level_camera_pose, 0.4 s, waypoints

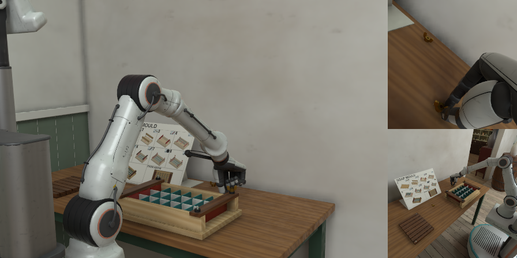R 116 533 1606, 4 100 8, 46 -9 89, 0, tips 21 56 177, 23 78 179, 8 61 105, -14 57 94, -30 55 84. Base. Camera 558, 0 16 99, 100 2 0
R529633652504600508546491589000t500500500i500500500m500500500r500500500l500500500 B500500500

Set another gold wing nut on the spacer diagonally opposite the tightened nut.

R529626652504600508546491588000t502517492i503482492m501500494r500500494l501501495
